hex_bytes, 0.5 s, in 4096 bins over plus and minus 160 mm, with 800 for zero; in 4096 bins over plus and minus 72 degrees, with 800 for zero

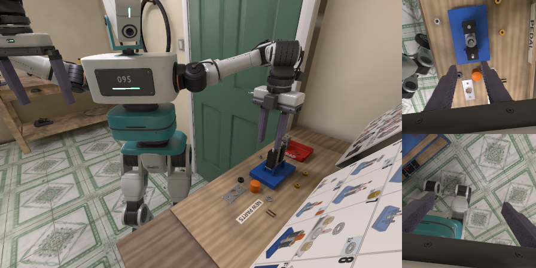R -446 151 504, 0 100 0, -100 0 6, 128. L 213 304 503, 0 100 0, 66 0 -75, 45. Camera 1309, -1 48 88, 100 2 0

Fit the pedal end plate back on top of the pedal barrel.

80080080080080080000032C757BA9800800800A58
